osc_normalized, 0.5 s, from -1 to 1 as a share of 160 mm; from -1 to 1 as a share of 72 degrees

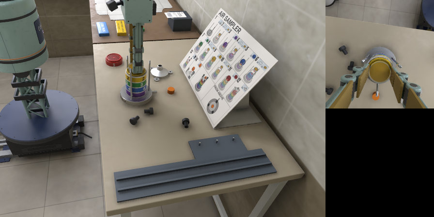R 549 -589 157, 0 0 -100, 0 100 0, 54. Base. Camera 430 -1360 632, 22 72 -66, 97 -23 7

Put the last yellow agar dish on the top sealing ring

[-0.001, -0.002, -0.054, 0.000, 0.000, 0.000, 0.43, 0.000, 0.000, 0.000]
